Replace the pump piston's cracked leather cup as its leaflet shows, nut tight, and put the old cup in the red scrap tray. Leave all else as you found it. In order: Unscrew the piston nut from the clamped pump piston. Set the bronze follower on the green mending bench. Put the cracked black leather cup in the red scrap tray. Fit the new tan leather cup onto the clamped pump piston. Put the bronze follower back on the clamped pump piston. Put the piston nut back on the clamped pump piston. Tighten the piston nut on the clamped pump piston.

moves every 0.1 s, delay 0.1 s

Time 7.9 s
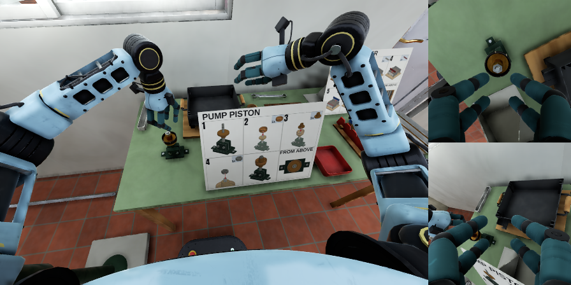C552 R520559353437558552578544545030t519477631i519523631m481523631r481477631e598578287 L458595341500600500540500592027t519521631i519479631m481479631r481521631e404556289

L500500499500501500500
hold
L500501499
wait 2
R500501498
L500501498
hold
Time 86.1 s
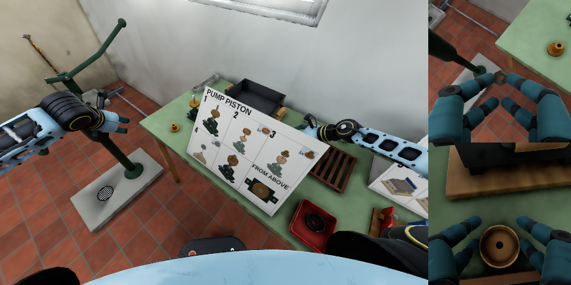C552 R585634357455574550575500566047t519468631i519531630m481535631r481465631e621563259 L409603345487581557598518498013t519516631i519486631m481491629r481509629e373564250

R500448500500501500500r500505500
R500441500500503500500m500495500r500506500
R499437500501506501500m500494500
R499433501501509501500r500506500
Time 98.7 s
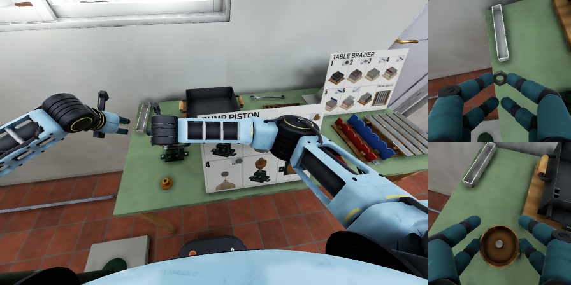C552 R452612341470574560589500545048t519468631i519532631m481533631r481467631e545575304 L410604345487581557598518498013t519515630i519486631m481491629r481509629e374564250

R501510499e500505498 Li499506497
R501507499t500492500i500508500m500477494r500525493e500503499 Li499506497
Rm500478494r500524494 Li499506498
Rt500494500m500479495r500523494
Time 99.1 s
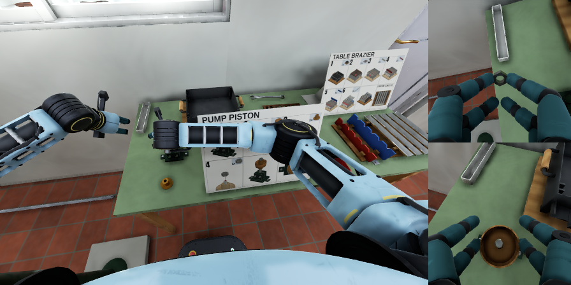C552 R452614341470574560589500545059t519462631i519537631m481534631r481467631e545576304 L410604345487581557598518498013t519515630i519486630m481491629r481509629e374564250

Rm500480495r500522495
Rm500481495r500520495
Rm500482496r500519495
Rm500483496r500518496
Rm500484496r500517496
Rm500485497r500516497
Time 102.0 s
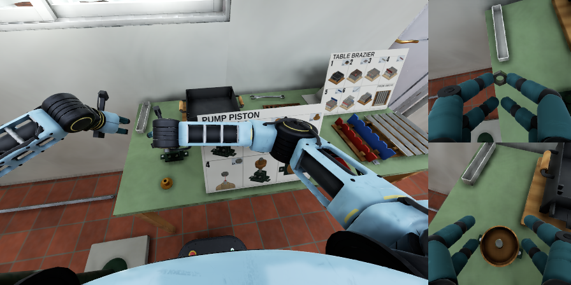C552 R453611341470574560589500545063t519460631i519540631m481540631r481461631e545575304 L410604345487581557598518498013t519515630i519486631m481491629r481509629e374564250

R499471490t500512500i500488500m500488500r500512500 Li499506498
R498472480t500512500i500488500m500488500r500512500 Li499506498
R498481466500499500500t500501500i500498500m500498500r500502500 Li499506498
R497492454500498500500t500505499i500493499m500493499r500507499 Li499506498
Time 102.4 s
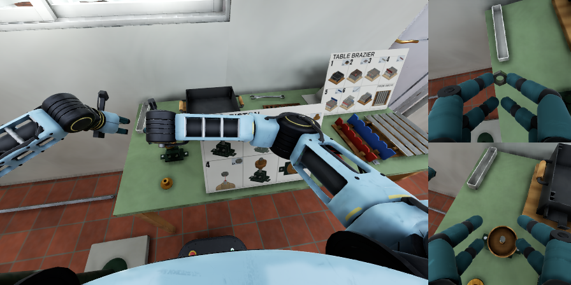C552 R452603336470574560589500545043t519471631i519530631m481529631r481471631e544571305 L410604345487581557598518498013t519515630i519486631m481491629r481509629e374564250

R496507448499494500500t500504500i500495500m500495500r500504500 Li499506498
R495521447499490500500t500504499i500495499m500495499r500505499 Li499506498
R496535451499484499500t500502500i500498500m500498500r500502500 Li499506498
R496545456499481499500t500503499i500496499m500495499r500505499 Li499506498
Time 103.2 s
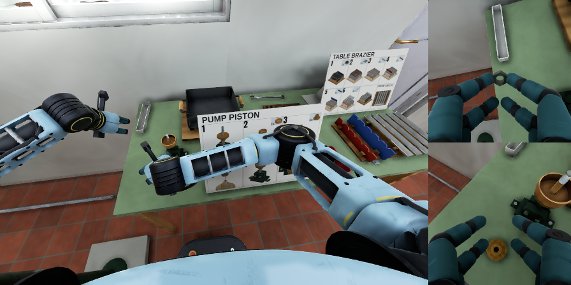C552 R448622309455575548573500569031t519476631i519523631m481523631r481477631e547581302 L409604345487581557598518498013t519515630i519486631m481491629r481509629e374564250

R501524495 Li499506498
R501516498m500501500r500499500 Li499506498
Li499506498
R501504499 Li499506498
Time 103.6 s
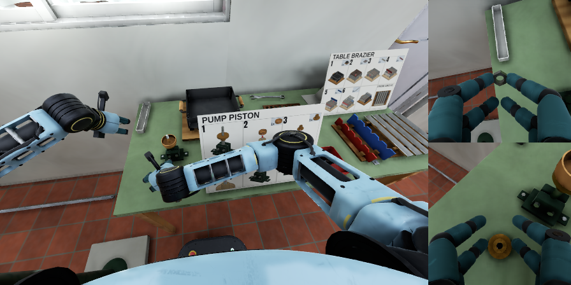C552 R448629308454576547571500570034t519475631i519525631m481525631r481475631e548584301 L410605345487581557598518498013t519515630i519486631m481491629r481509629e374564250

Li499506498
Li499506498
Li499506498
Li499506498
R501502499 Li499506498
R501505499 Li499506498
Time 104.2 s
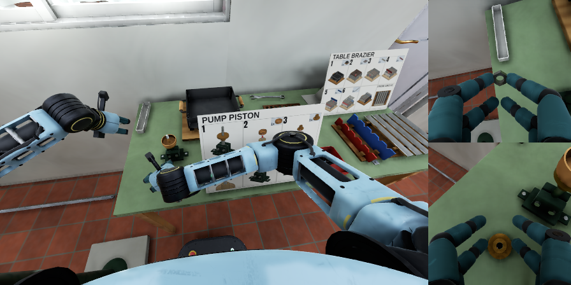C552 R449629308454576546571500570034t519475631i519525631m481525631r481475631e548584301 L410605345487581557598518498013t519515630i519486631m481491629r481509629e374564250

R501509499 Li499506498
R501513498 Li499506498
R501515498 Li499506498
R501515498 Li499506498
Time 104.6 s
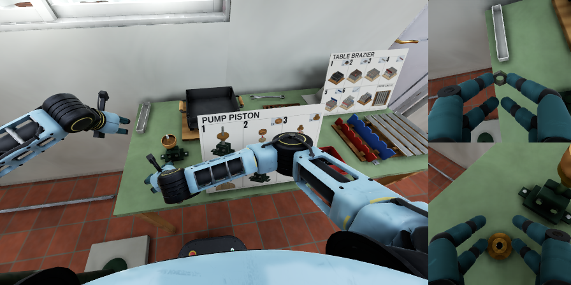C552 R449633308454576547571500570034t519475631i519525631m481525631r481475631e548585300 L410605345487581557598518498013t519515630i519486631m481491629r481509629e374564250

R502512499 Li499506498
R501509499 Li499506498
Li499506498
Li499506498
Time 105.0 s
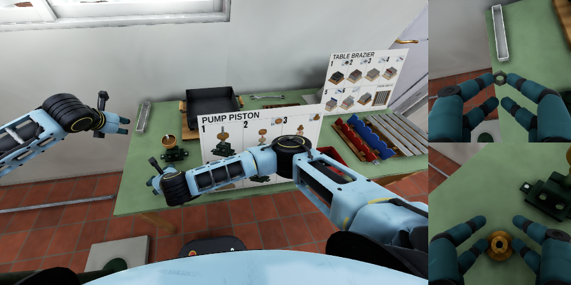C552 R449636308454576547571500570034t519475631i519525631m481525631r481475631e548586300 L409605345487581557598518498013t519515630i519486631m481491629r481509629e374564250

Li499506498
R501501499 Li499506498
Li499506498
Li499506498
Rt500506500i500494500m500495500r500505500 Li499506498
Li499506498
Rt500506500i500494500m500495500r500505500 Li499506498
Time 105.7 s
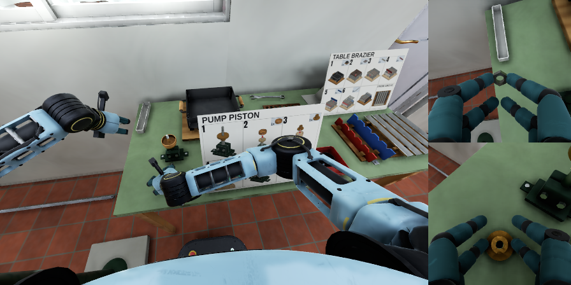C552 R449636308454576546571500570026t519479631i519521631m481522631r481478631e548586300 L410605345487581557598518498013t519515630i519486631m481491629r481509629e374564250

Rt500506500i500494500m500495500r500505500 Li499506498
Rm500495500r500505500 Li499506498
Rt500503499i500495499m500495499r500505499 Li499506498
Rt500505498i500491497m500491497r500509497 Li499506498
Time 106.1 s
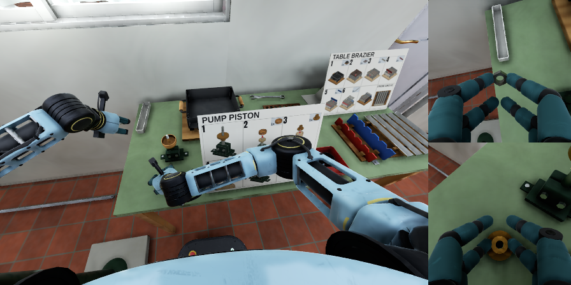C552 R449636308454576546571500570015t519485631i519515631m481518631r481482631e548586300 L410605345487581557598518498013t519515630i519486631m481491629r481509629e374564250

R501498499t500501500i500499500m500497500r500504500 Li499506498
R501494499t500499501i500502501m500497500r500504500 Li499506498
R501486499t500498501i500504501m500496500 Li499506498
R501478500m500495499r500505499 Li499506498
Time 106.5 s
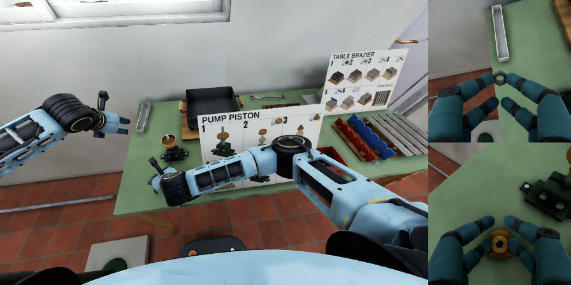C552 R449634308454576546571500570013t519485631i519514631m481518632r481483632e548586300 L410605345487581557598518498013t519515630i519486631m481491629r481509629e374564250

R501468502500502500500 Li499506498
R501460505500504500500m500499499r500501499 Li499506498
R501452509500508500500m500501500r500499500 Li499506498
R502447513500512500500 Li499506498
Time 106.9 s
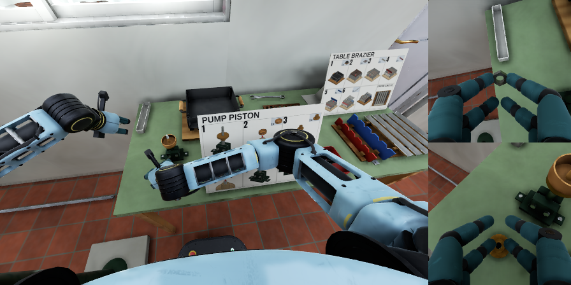C552 R449622310456576548574500567014t519485631i519515631m481514631r481486631e547581302 L409605345487581557598518498013t519515630i519486631m481491629r481509629e374564250

R502444518501516500500 Li499506498
R503444522501517500500 Li499506498
R503450528501516500500 Li499506498
R504459532500514500500 Li499506498
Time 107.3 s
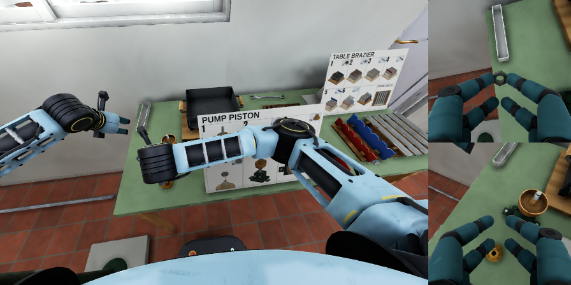C552 R450606316464576555584500555014t519485631i519515631m481515631r481486631e544575304 L410605345487581557598518498013t519515630i519486631m481491629r481509629e374564250

R504472539500510500500 Li499506498
R505483543500506500500e501491503 Li499506498
R505493544 Li499506498
R505500541 Li499506498
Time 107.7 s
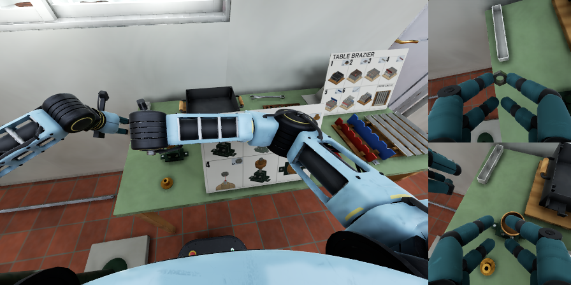C552 R451596331471576558589500545014t519485631i519515631m481515631r481486631e542569306 L410604345487581557598518498013t519515630i519486631m481491629r481509629e374564250

R504504533 Li499506498
R503507524 Li499506498
R502507515 Li499506498
R502506508 Li499506498
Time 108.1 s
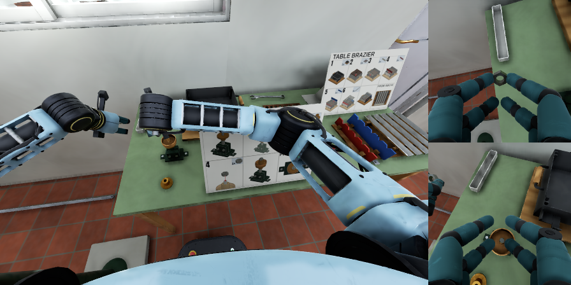C552 R452598340471576558589500545014t519485631i519515631m481515631r481486631e544569306 L410604345487581557598518498013t519515630i519486631m481491629r481509629e374564250

Li499506498
R501502500 Li499506498
Li499506498
Li499506498
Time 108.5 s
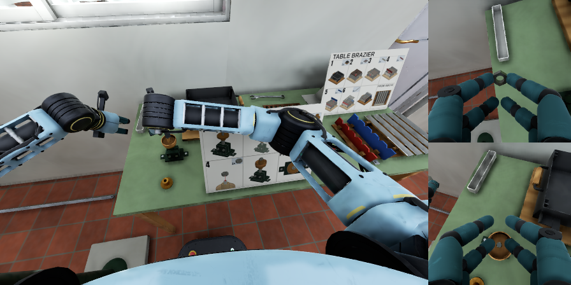C552 R452598341471576558589500545014t519485631i519515631m481515631r481486631e544569306 L410604345487581557598518498013t519515630i519486631m481491629r481509629e374564250

Li499506498
Li499506498
Li499506498
R501500499 Li499506498
R501500500 Li499506498
Li499506498
R501502500 Li499506498
R501505499 Li499506498
R501509499 Li499506498
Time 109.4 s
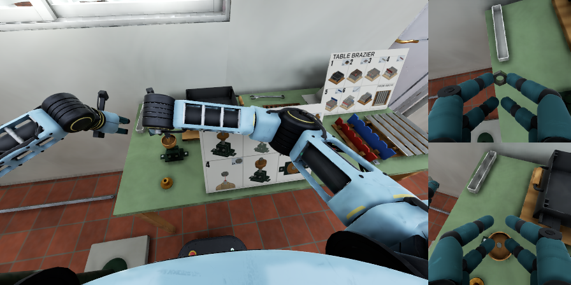C552 R452599341470576558589500545014t519485631i519515631m481515631r481486631e544569306 L410604345487581557598518498013t519515630i519486631m481491629r481509629e374564250

R501513499 Li499506498
R501517499 Li499506498
R501519499 Li499506498
R501518499 Li499506498
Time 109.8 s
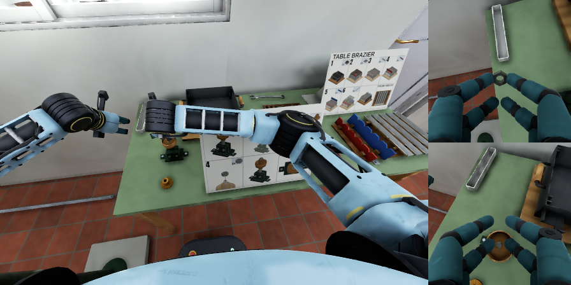C552 R452604341471576558589500545014t519485631i519515631m481515631r481486631e545571305 L410604345487581557598518498013t519515630i519486631m481491629r481509629e374564250

R501516499 Li499506498
R501513499 Li499506498
R501509499 Li499506498
R501506499t500492500i500507500m500508500r500492500 Li499506498
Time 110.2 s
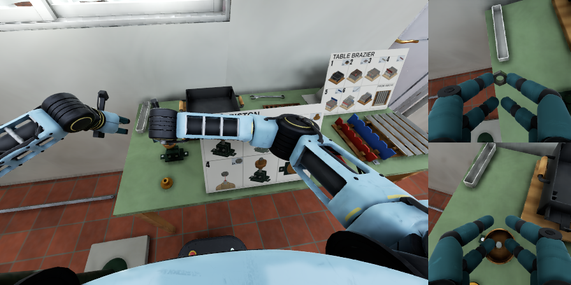C552 R452608341471576558589500545014t519485631i519515631m481515631r481486631e545573305 L410604345487581557598518498013t519515630i519486631m481491629r481509629e374564250

Li499506498
Rt500494500i500506500 Li499506498
Li499506498
Li499506498
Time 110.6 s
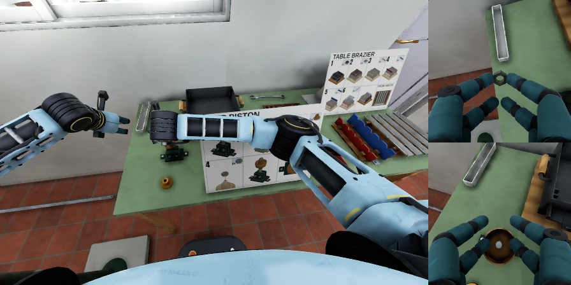C552 R452609341471576558589500545029t519477631i519522631m481523631r481478631e545573305 L410604345487581557598518498013t519515630i519486631m481491629r481509629e374564250

Li499506498
Li499506498
Li499506498
Li499506498
Li499506498
Li499506498
Li499506498
Li499506498
R501497499 Li499506498
R500493499 Li499506498
R500487496 Li499506498
R499483491t500498500i500503500m500502500r500497500 Li499506498
R498481481 Li498506498
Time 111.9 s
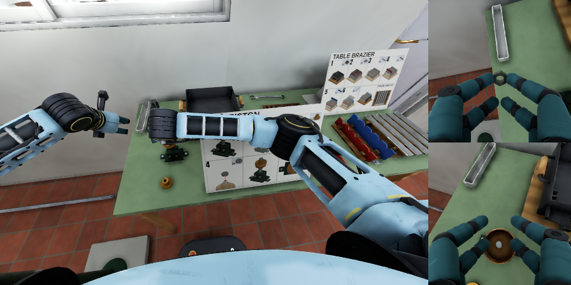C552 R452606341471576558589500545029t519477631i519522631m481523631r481478631e545572305 L410604345487581557598518498013t519515630i519486631m481491629r481509629e374564250

R496484470i500502500m500502500r500498500 Li498506498
R494493459500498500500e492504497 Li498506498
R493504451500496500500 Li498506498
R493518449500491500500 Li498506498
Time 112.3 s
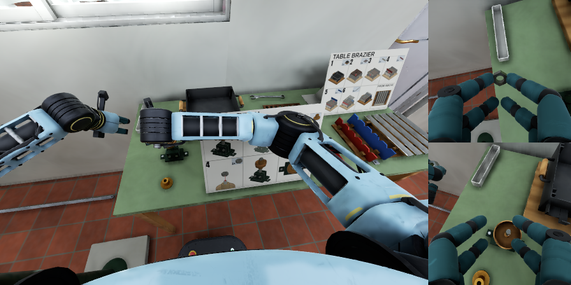C552 R451602331470576558589500546033t519476631i519525631m481525631r481475631e542572305 L410604345487581557598518498013t519515630i519486631m481491629r481509629e374564250

R494529452500487500500 Li498506498
R495539457500484500500 Li498506498
R495544462500482500500 Li498506498
R496545470500483500500 Li498506498
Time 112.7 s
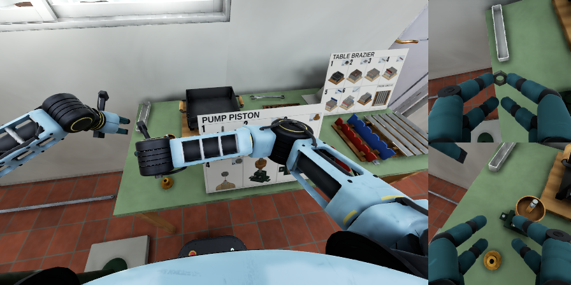C552 R448611316462575553581500558033t519476631i519525631m481525631r481475631e544578303 L410604345487581557598518498013t519515630i519486631m481491629r481509629e374564250

R498542477499486500500 Li498506498
R499535485 Li498506498
R500529491499495500500 Li498506498
R501521496500498500500 Li498506498
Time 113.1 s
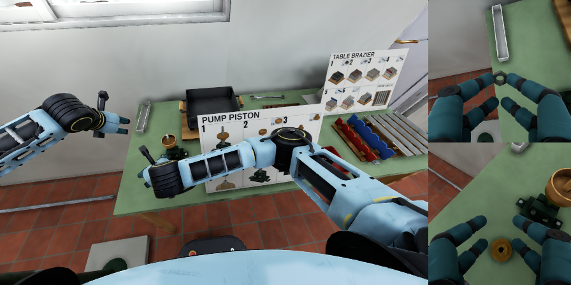C552 R447623309455575548572500569033t519476631i519525631m481525631r481475631e545582302 L409604345487581557598518498013t519515630i519486631m481491629r481509629e374564250

R501514498 Li498506498
R501508499 Li498506498
Li498506498
Li498506498
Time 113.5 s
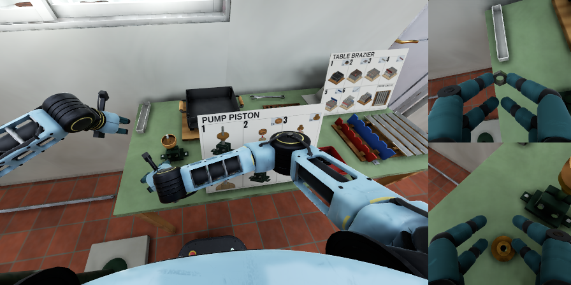C552 R447629308454576547571500570033t519476631i519525631m481525631r481475631e546584301 L410604345487581557598518498013t519515630i519486631m481491629r481509629e374564250

Li498506498
Li498506498
Li498506498
R502500499 Li498506498
R504501499 Li498506498
R506502500 Li498506498
R507504500 Li498506498
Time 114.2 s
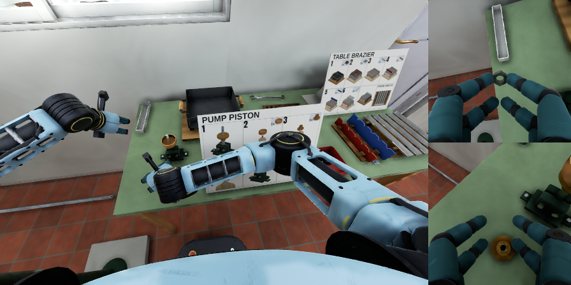C552 R447629308454576547571500570033t519476631i519525631m481525631r481475631e546584301 L410604345487581557598518498013t519515630i519486631m481491629r481509629e374564250

R506507500 Li498506498
R504510499 Li498506498
R502513499 Li498506498
R502515499 Li498506498
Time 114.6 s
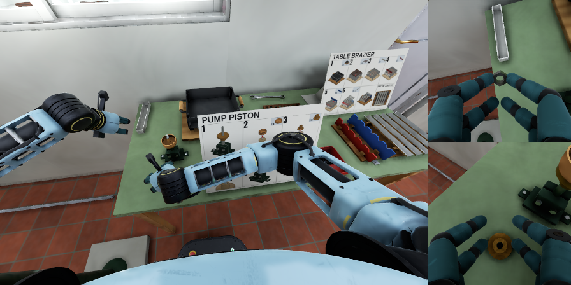C552 R449631308454575547571500570033t519476631i519525631m481525631r481475631e548585301 L409604345487581557598518498013t519515630i519486631m481491629r481509629e374564250

R501514499 Li498506498
R501511499 Li498506498
R501507499 Li498506498
Li498506498
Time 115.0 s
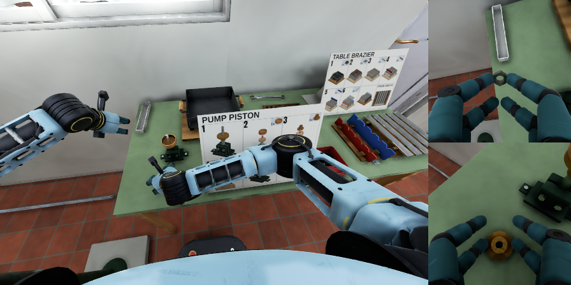C552 R449636308454576547571500570033t519476631i519525631m481525631r481475631e548586300 L409604345487581557598518498013t519515630i519486631m481491629r481509629e374564250

R501502499 Li498506498
Li498506498
Li498506498
Li498506498
Rt500506500i500495500m500495500r500505500 Li498506498
Li498506498
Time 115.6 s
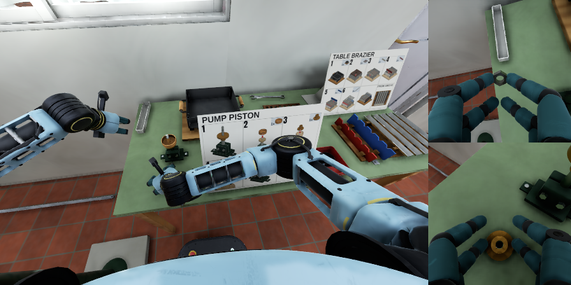C552 R449636308454576547571500570031t519477631i519524631m481524631r481476631e548586300 L410604345487581557598518498013t519515630i519486631m481491629r481509629e374564250

Rt500506500i500495500m500495500r500505500 Li498506498
Rt500505500i500495500m500495500r500505500 Li498506498
Ri500495500m500495500r500505500 Li498506498
Rt500503499i500497499m500497499r500503499 Li498506498
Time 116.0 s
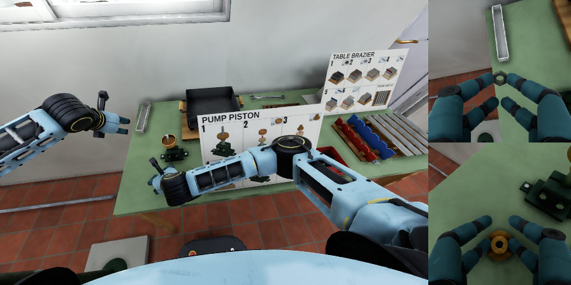C552 R449636308454576547571500570019t519483631i519518631m481519631r481481631e548586300 L410604345487581557598518498013t519515630i519486631m481491629r481509629e374564250

Rt500505498i500493497m500492497r500508497 Li498506498
R501498499t500507497i500489496m500488495r500513495 Li498506498
R501494499t500507497i500490496m500487495r500513495 Li498506498
R501486499 Li498506498
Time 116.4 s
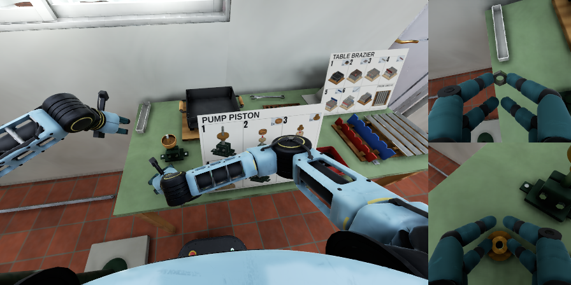C552 R449635308454576547571500570001t519491628i519508628m481517631r481483631e548586300 L410604345487581557598518498013t519515630i519486631m481491629r481509629e374564250

R501478500t500501500i500497499 Li498506498
R500467502500502500500t500493503i500508504m500498500r500502500 Li498506498
R501459504500504500500m500498501r500503501 Li498506498
R501451508500508500500 Li498506498
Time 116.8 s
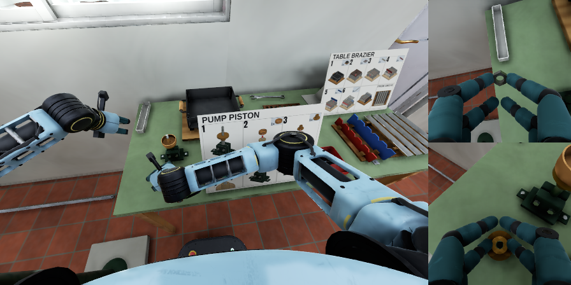C552 R449626309455576547572500569008t519487630i519511630m481518631r481482631e548582302 L409604345487581557598518498013t519515630i519486631m481491629r481509629e374564250

R502447513500512500500m500496500 Li498506498
R502444518500516500500r500503499 Li498506498
R502444522500518500500m500499499r500500499e482480504 Li498506498
R503451527500517500500 Li498506498
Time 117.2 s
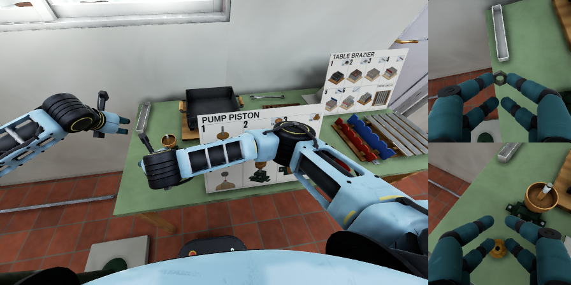C552 R450608315463576554582500557013t519485631i519514631m481514631r481486631e544575304 L409604345487581557598518498013t519515630i519486631m481491629r481509629e374564250

R504460532501514500500m500501500r500499500 Li498506498
R505472539501509500500 Li498506498
R505483544501506500500 Li498506498
R505493545 Li498506498
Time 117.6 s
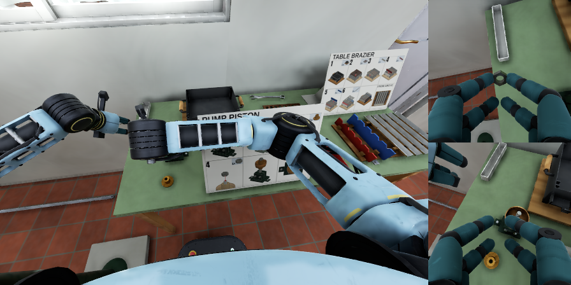C552 R451597327470576558589500546013t519485631i519515631m481515631r481485631e542570305 L410605345487581557598518498013t519515630i519486631m481491629r481509629e374564250

R504500541 Li498506498
R504504533 Li498506498
R503506524 Li498506498
R503507514 Li498506498
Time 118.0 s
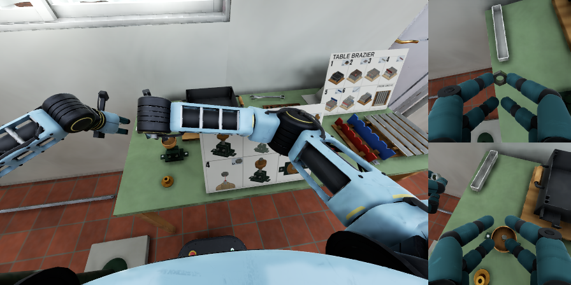C552 R452597339471576558590500545013t519485631i519515631m481515631r481485631e543569306 L410604345487581557598518498013t519515630i519486631m481491629r481509629e374564250

R502506507 Li498506498
R501504503 Li498506498
Li498506498
Li498506498
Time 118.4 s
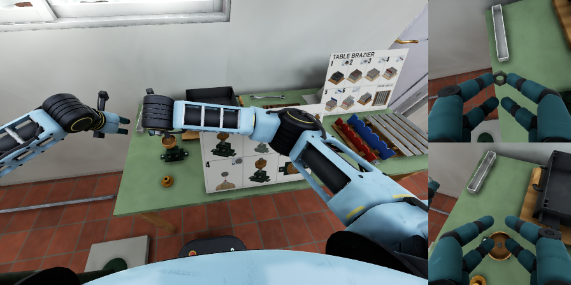C552 R452599341471576559589500545013t519485631i519515631m481515631r481485631e544569306 L410604345487581557598518498013t519515630i519486631m481491629r481509629e374564250

Li498506498
Li498506498
Li498506498
R501501497 Li498506498
R501503495 Li498506498
R501505488t500490500i500510500m500510500r500490500 Li498506498
R500506478 Li498506498
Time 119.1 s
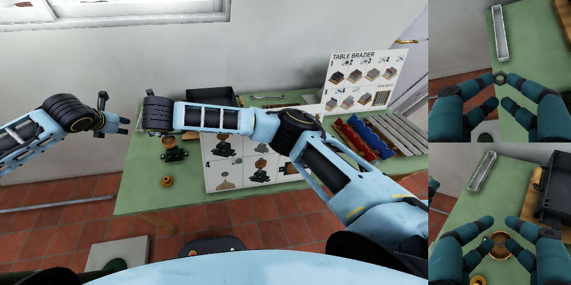C552 R452599340471575559589500545017t519483631i519516631m481517631r481483631e544570306 L410604345487581557598518498013t519515630i519486631m481491629r481509629e374564250

R498508467500499500500e497510497 Li498506498
R497511457500497500500i500504500 Li498506498
R496517451500494500500 Li498506498
R497525451500490500500 Li498506498
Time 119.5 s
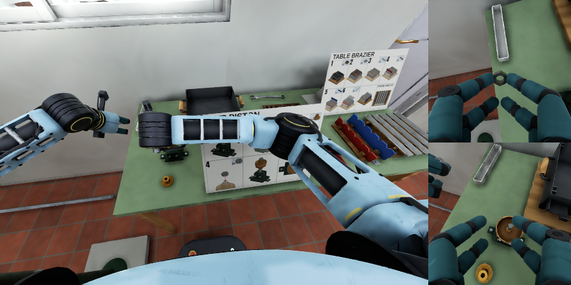C552 R451602328469575558588500547033t519475631i519524631m481525631r481475631e543573305 L410604345487581557598518498013t519515630i519486631m481491629r481509629e374564250

R497534455499486500500 Li498506498
R498542462499482500500 Li498506498
R498546468499482500500 Li498506498
R499545476500484500500 Li498506498
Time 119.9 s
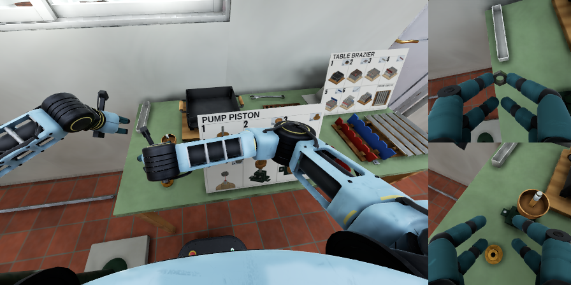C552 R449615314459575552578500562033t519475631i519525631m481525631r481475631e546578303 L410604345487581557598518498013t519515630i519486631m481491629r481509629e374564250

R500540483500488500500 Li498506498
R500533489 Li498506498
R501525495 Li498506498
R501518497 Li498506498
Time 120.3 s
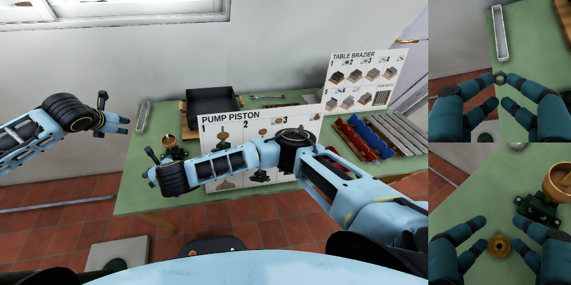C552 R449626310454575547572500570033t519475631i519525631m481525631r481475631e548583302 L409604345487581557598518498013t519515630i519486631m481491629r481509629e374564250

R501511499 Li498506498
Li498506498
Li498506498
Li498506498
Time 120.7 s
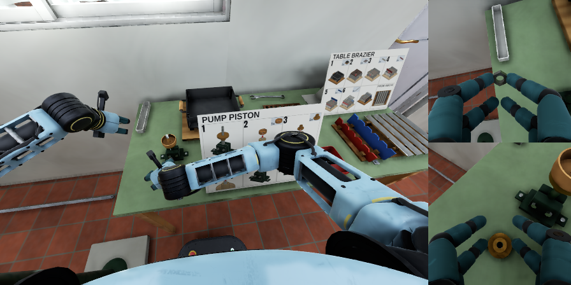C552 R449629310454575547571500570033t519475631i519525631m481525631r481475631e549584301 L409604345487581557598518498013t519515630i519486631m481491629r481509629e374564250

Li498506498
Li498506498
Li498506498
R500503499 Li498506498
R501507499 Li498506498
R501512499 Li498506498
R501516499 Li498506498
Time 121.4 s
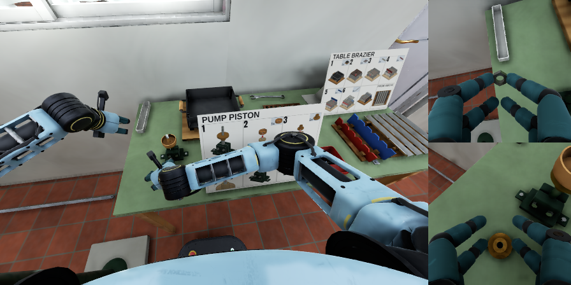C552 R449631310454575547571500570033t519475631i519525631m481525631r481475631e549584301 L409604345487581557598518498013t519515630i519486631m481491629r481509629e374564250

R501517499 Li498506498
R501516498 Li498506498
R501512499 Li498506498
R501508499 Li498506498
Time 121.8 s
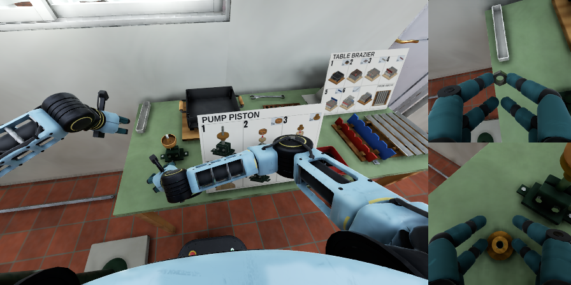C552 R449636310454575547571500570033t519475631i519525631m481525631r481475631e549586300 L410604345487581557598518498013t519515630i519486631m481491629r481509629e374564250

R501505499 Li498506498
Li498506498
Li498506498
Li498506498
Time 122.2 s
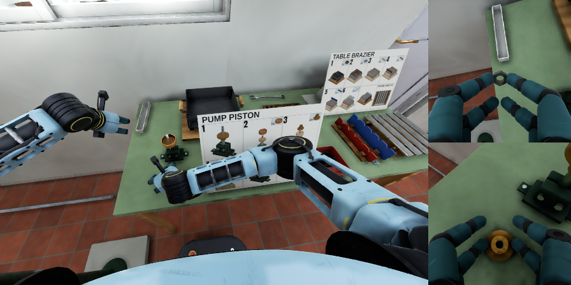C552 R449637310454575547571500570033t519475631i519525631m481525631r481475631e549587300 L410604345487581557598518498013t519515630i519486631m481491629r481509629e374564250

Li498506498
Li498506498
Rt500511500i500489500m500489500r500511500 Li498506498
Rt500503500i500495499m500495499r500505499 Li498506498
Rt500503500i500497500m500496500r500504500 Li498506498
Rt500505500i500495500m500495500r500505500 Li498506498
Rt500505500i500496500r500504500 Li498506498
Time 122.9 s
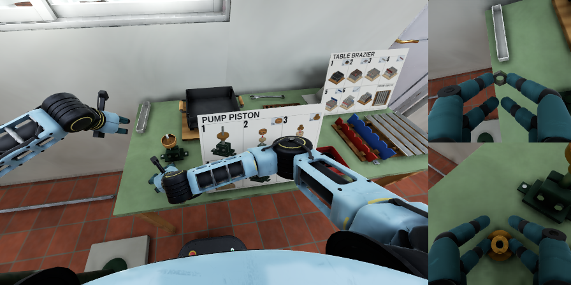C552 R449637310454575547571500570023t519480631i519519631m481519631r481481631e549587300 L410604345487581557598518498013t519515630i519486631m481491629r481509629e374564250

Rt500505500i500496500m500498500r500505500 Li498506498
Rt500502499i500496499m500494498r500506498 Li498506498
Rt500506497i500490496m500486495r500513495 Li498506498
Rt500510495i500484492m500480491r500520491 Li498506498
Rm500480491 Li498506498
